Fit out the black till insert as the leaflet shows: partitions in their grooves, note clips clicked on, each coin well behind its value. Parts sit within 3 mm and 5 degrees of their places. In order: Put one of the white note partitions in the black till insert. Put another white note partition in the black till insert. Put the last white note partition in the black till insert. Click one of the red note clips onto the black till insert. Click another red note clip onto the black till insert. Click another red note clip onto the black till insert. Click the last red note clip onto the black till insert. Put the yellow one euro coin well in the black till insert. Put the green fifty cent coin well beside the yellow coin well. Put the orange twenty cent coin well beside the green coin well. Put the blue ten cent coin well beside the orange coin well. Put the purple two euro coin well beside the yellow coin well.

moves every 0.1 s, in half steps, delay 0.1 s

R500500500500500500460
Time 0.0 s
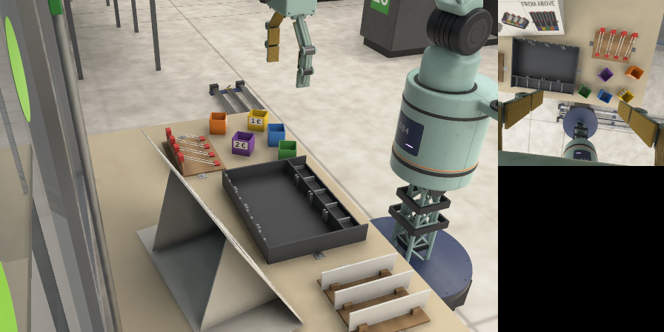C532 R526615550500600500465500594176e606454593

R505506484500500500460
R513514458500500500460
R522522427
R529528404500500500460
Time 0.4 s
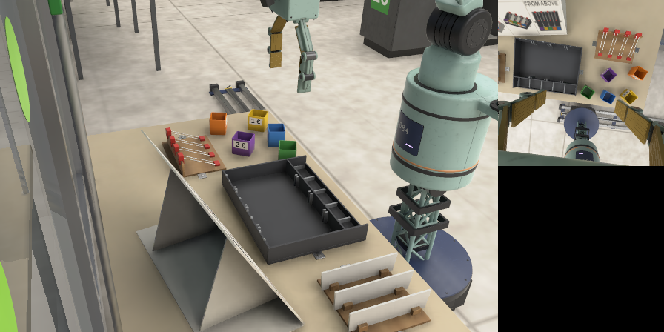C532 R528617545500600500465500594159e605455591

R532532394498500501460
R533536392498500501460
R533534392497500499460
R534534389496500499460
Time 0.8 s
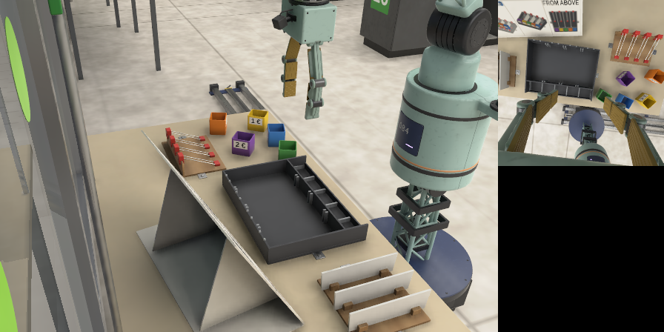C532 R534623523500600502466498594112e603459578

R533534392496500499460
R536532393496500499460
R532534390496498499460
R533534392496498499471
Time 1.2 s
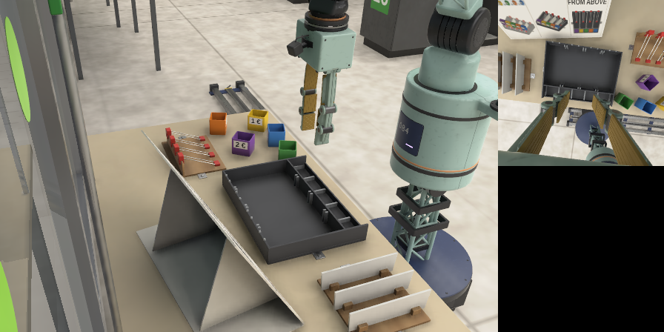C532 R541630501500600502466498594054e602465563

R534534394
R533534392
R532534390
R534534389
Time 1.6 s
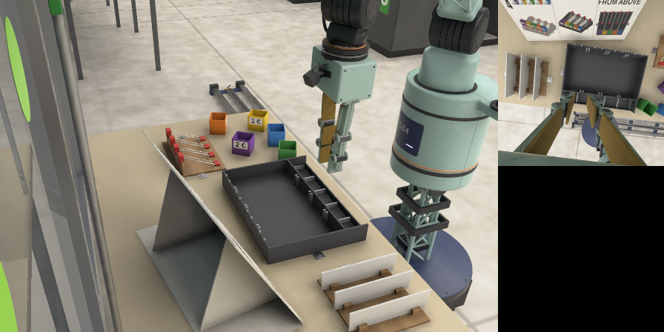C532 R548637478500600503465498594032e602472547

R535534391494500500500
R533534392
R531536392
R531538392
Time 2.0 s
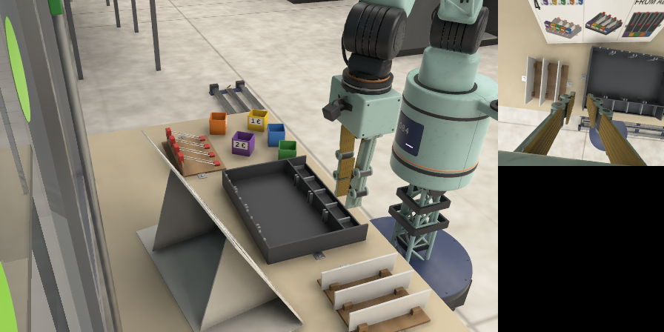C532 R555644456500600502465498594032e603482532

R527534406
R522530427
R512520456
R504510482
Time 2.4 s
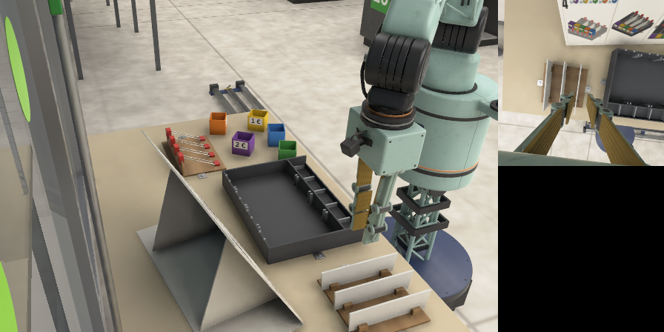C532 R560651438500600502465498594032e605492519

hold
hold
R500500500
R499506498
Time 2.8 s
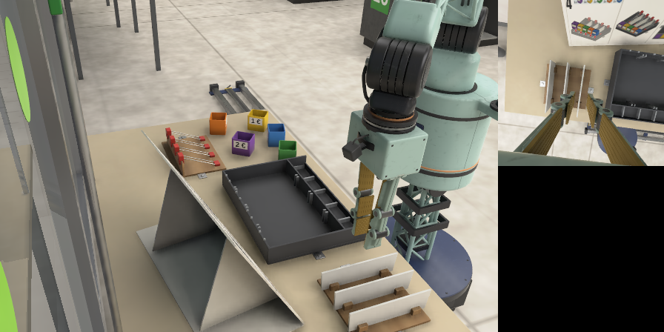C532 R561652437500600500465500594032e605493518

R499520498e498518501
R500536500e498536501
R501546502e500546500
R500540500e501542502
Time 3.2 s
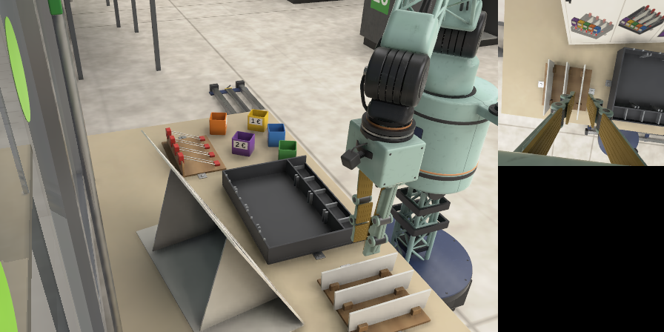C532 R561657437500600500465500594032e605497517

R500526500e501530502
R500510500
hold
hold
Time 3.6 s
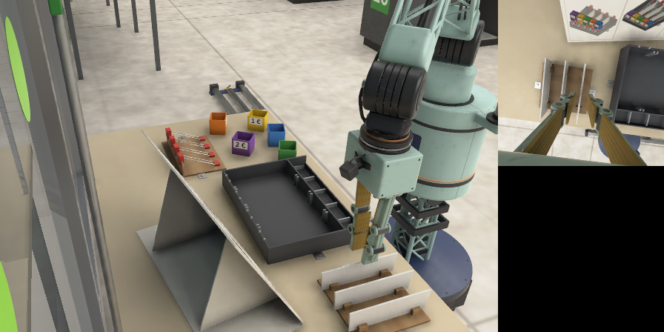C532 R561661437500600500465500594032e605503518

hold
hold
R497522499
R497544499
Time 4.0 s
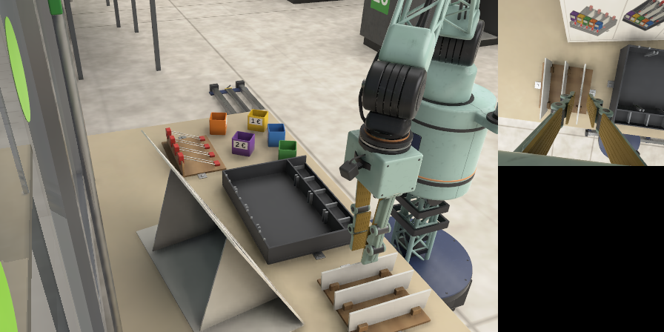C532 R561662437500600500465500594032e605503518

R497556499
R497548499500502500500
R497528499
R498512501
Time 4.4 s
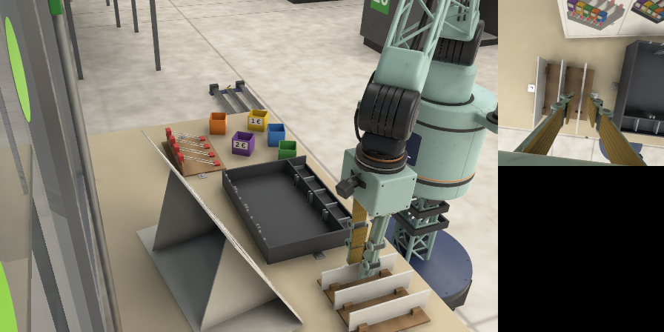C532 R560672436500600500466500594032e602508514

R501500502
R500500500500500500468
hold
hold
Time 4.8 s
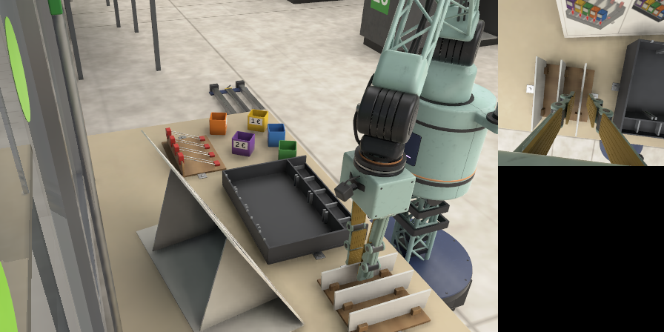C532 R560672437500600500466500594029e602509513

hold
hold
hold
hold
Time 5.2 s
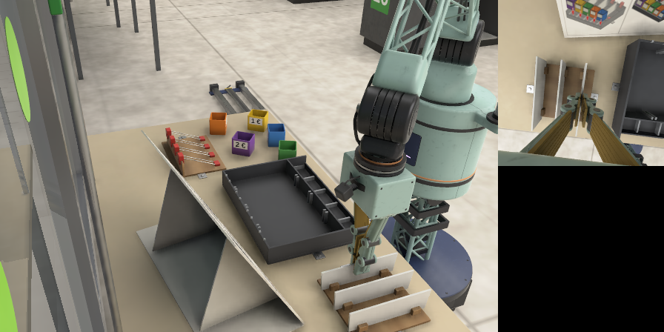C532 R560672437500600500466500594003e602509513

hold
R500474500
R499444503
R491418518
R478418535
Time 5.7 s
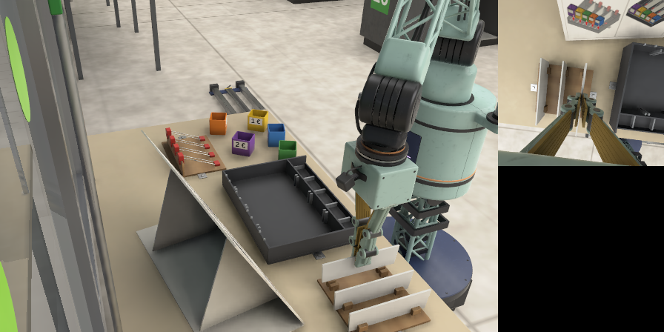C532 R560665437500600500466500594002e603506516

R462446563
R449476585
R442498596
R442500598502500499500
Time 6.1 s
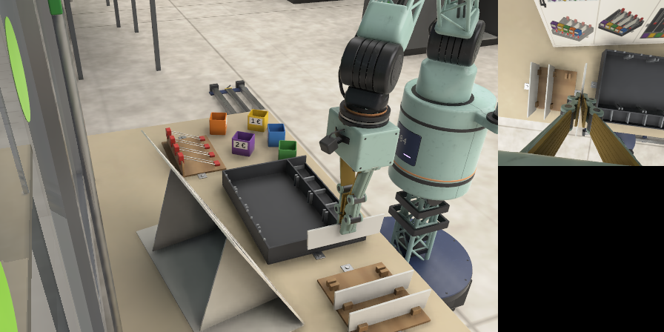C532 R553655448500600499466501594002e602496527

R444498597
R444500597
R442500598
R442500598
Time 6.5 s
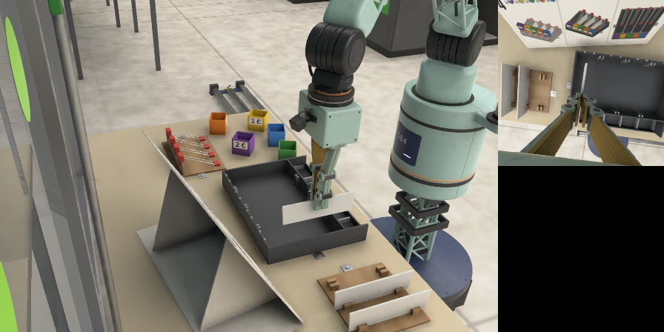C532 R540655471500600498466502594002e595491538

R442500598
R442500596
R442498596
R444500597
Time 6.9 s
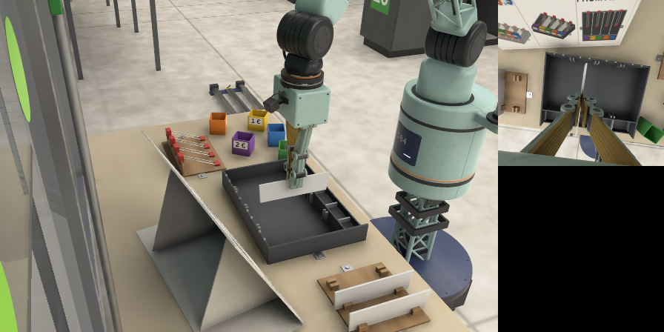C532 R528655491501600498466502594002e588488550

R444502597
R445506593
R458516569
R475524544
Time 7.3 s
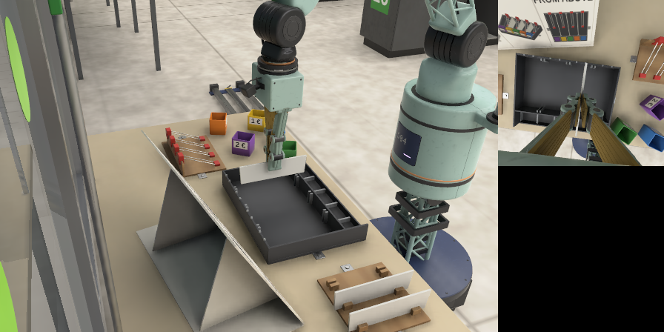C532 R516656511501600498466502594002e582486560

R487522519
R496510506503498503500
hold
hold
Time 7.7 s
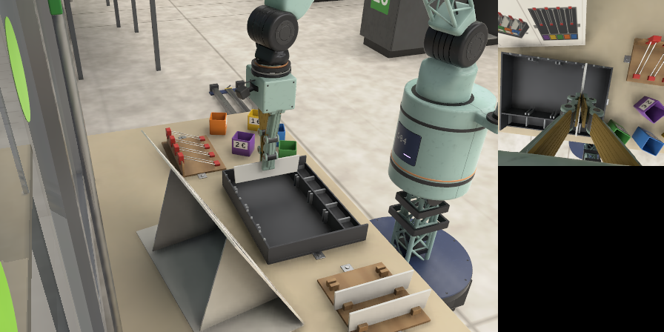C532 R514659515500600500465500594002e578488562

R501510497
R502522499
R502528499
R500526500
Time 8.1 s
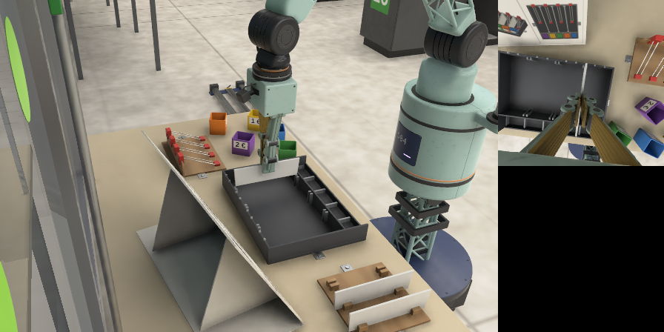C532 R514662515500600500465500594002e578489561

R500528500
R500536500
R500538500
R500532500
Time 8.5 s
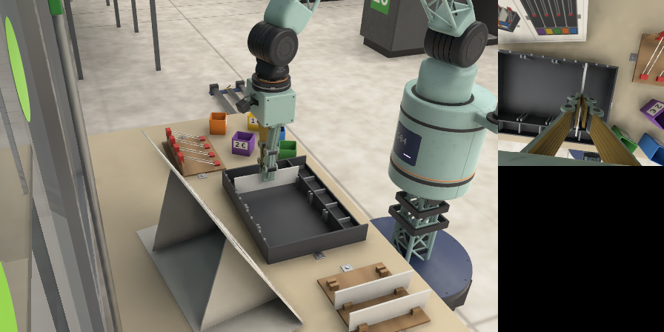C532 R514669514500600500465500594002e575492559

R500516500
R500506500
hold
hold
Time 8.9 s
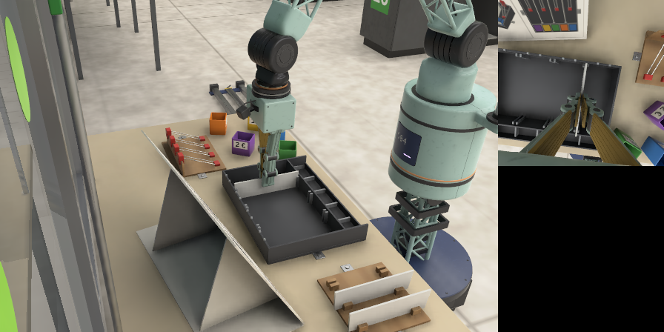C532 R514672514500600500465500594002e573494557

R500502500500500500514
hold
hold
hold
hold
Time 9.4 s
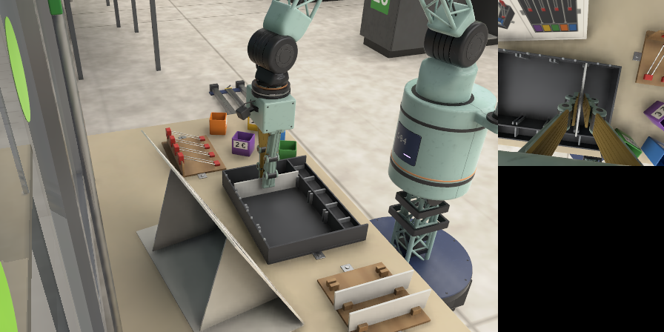C532 R514672514500600500465500594019e573494557

hold
R500486500
R500462500
R508438487500500500512
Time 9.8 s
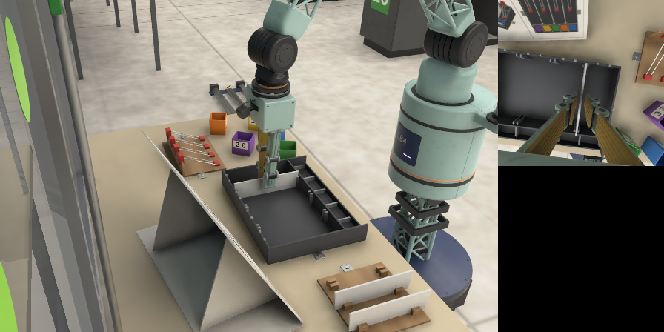C532 R514670514500600500465500594020e573494558

R519430464
R536446437
R546474417
R552496404
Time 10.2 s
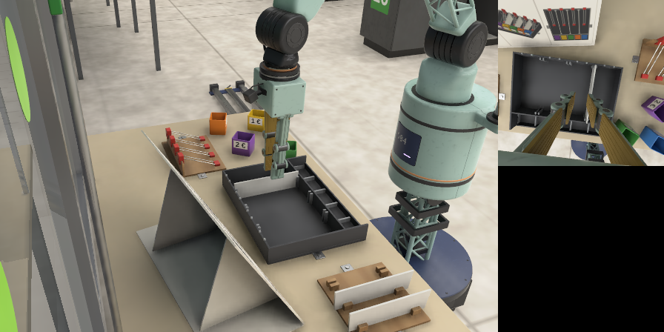C532 R519658506499600500465500594032e581488558

R556502403
R554500404
R553500402497500499500
R553502402
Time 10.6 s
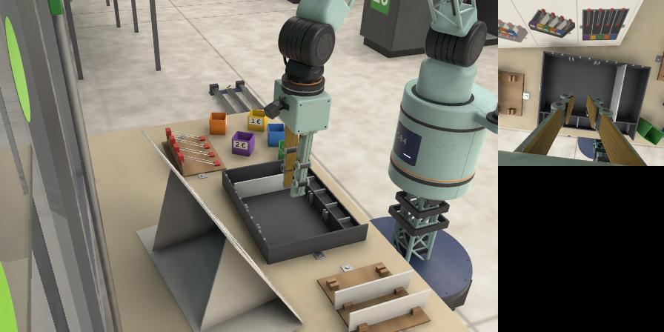C532 R530658486499600501465499594032e588490547

R555502401
R554500404
R554500404
R554500404
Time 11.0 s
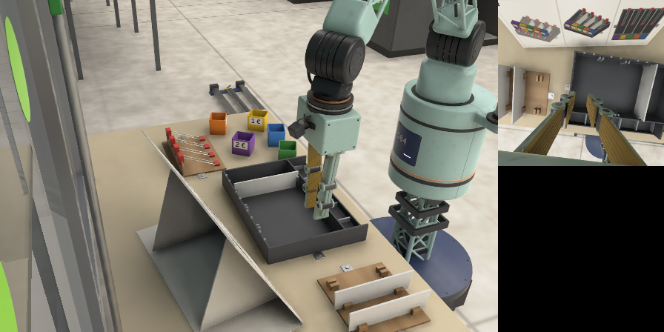C532 R541658465499600501466499594032e594494536

R553502402
R553502402
R554502404
R554504404
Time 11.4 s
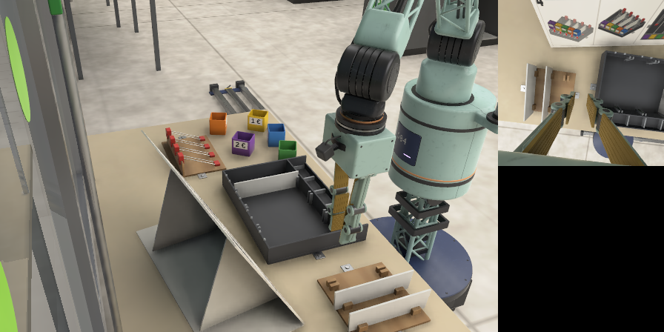C532 R552658445500600501465499594032e600499525

R553506406
R548512416
R535518435
R521518461
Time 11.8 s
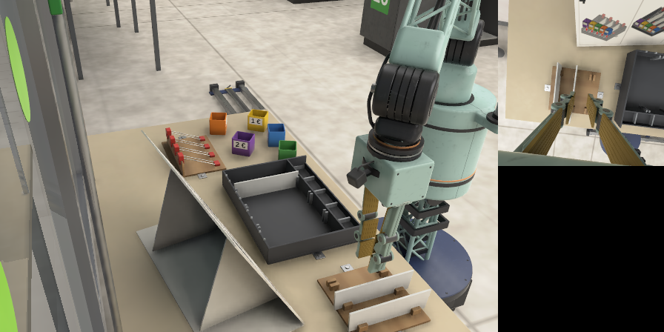C532 R563660427500600502465498594032e606506513

R509510484
R501502497
hold
hold
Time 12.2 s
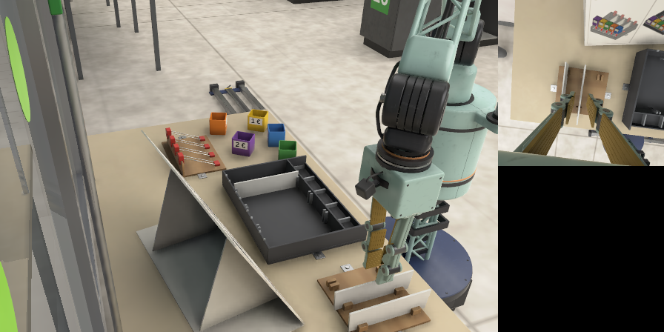C532 R565661424500600500465499594032e607509510

hold
R500522500
R500544500
R500558500
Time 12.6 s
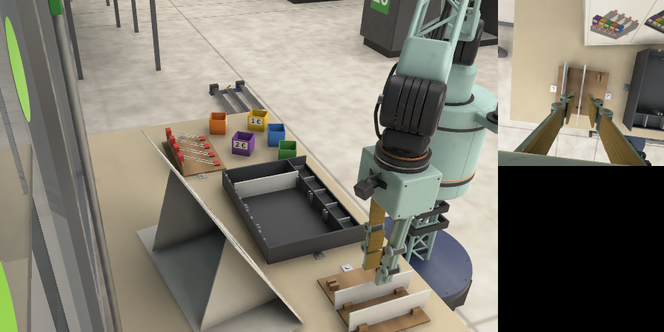C532 R565664424500600500465500594032e607509510

R500548500
R500528500
hold
hold
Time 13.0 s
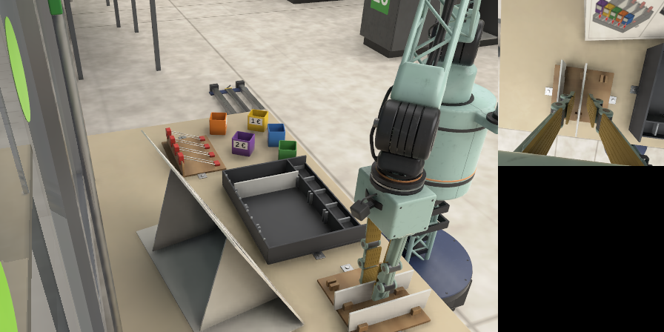C532 R565673424500600500465500594032e605514507

R500498500498500501468
hold
hold
hold
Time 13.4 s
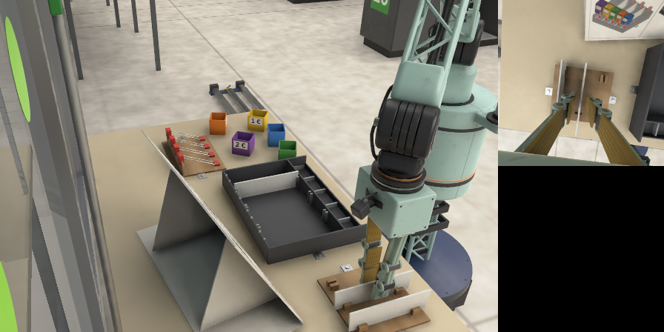C532 R565672424500600499465501594023e605514507

hold
hold
hold
hold
R500470500
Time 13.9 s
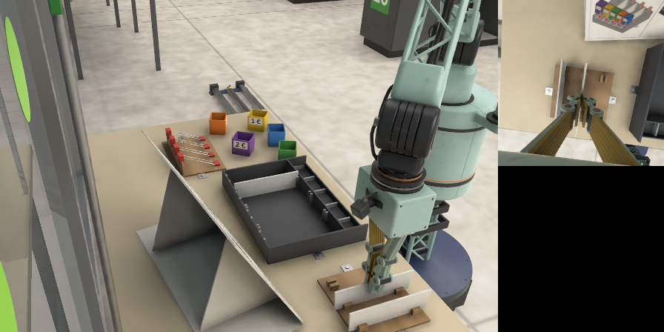C532 R565672424500600499465501594003e605514507

R497440503
R488416521
R474422542
R459448571
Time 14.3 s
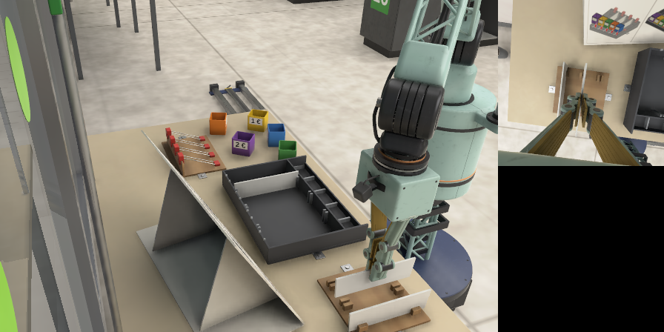C532 R564662425499600499465501594002e607508512

R444478591
R437500600
R438500603
R440498603
